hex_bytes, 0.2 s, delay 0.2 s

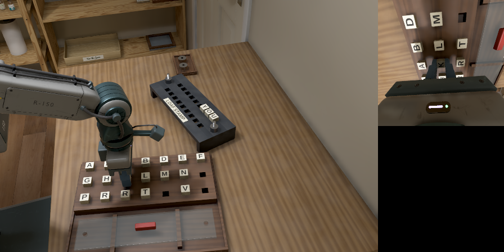R -165 655 534, 0 100 0, 9 0 -100, 19. Camera 697, -2 68 73, 100 2 0

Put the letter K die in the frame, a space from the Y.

80B7F36DA80280081AEB1
